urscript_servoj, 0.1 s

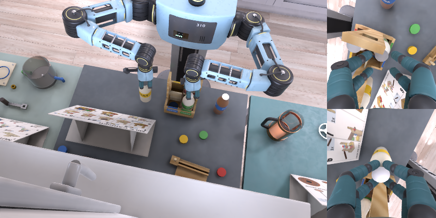R joints 108 55 -102 139 -84 88 63, 323 -164 205, 3 -6 -100, -95 -33 -1, 4, tips 20 -10 128, 19 10 129, -19 10 129, -19 -12 129. L joints 96 29 -88 123 -82 94 113, 329 50 219, -1 4 -100, 94 33 0, 33, tips 19 25 131, 19 -25 131, -19 -25 131, -19 25 131. Torso joints 714. Base. Camera 861 25 1286, -37 -7 -93, -21 98 1
servoj([1.8781, 0.9647, -1.7751, 2.4189, -1.4578, 1.5323, 1.0998]) # right
rq_move(247) # right
set_thumb([0.020, -0.010, 0.128]) # right
set_index([0.019, 0.010, 0.129]) # right
set_middle([-0.019, 0.010, 0.129]) # right
set_ring([-0.019, -0.012, 0.129]) # right
servoj([1.6779, 0.5129, -1.5369, 2.1521, -1.4333, 1.6350, 1.9788]) # left
rq_move(179) # left
set_thumb([0.019, 0.025, 0.131]) # left
set_index([0.019, -0.025, 0.131]) # left
set_middle([-0.019, -0.025, 0.131]) # left
set_ring([-0.019, 0.025, 0.131]) # left
set_torso([0.714])
set_base([0.000, 0.000, 0.0000])

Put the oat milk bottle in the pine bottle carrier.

servoj([2.0166, 0.9228, -1.6452, 2.4142, -1.2158, 1.6223, 1.1451]) # right
rq_move(255) # right
set_thumb([0.019, 0.009, 0.116]) # right
set_index([0.019, -0.023, 0.106]) # right
set_middle([-0.019, -0.022, 0.105]) # right
set_ring([-0.019, 0.022, 0.105]) # right
servoj([1.7609, 0.5510, -1.4203, 2.1338, -1.2750, 1.7335, 1.9162]) # left
rq_move(174) # left
set_thumb([0.019, 0.026, 0.131]) # left
set_index([0.019, -0.026, 0.131]) # left
set_middle([-0.019, -0.026, 0.131]) # left
set_ring([-0.019, 0.026, 0.131]) # left
set_base([0.000, 0.000, -0.0002])
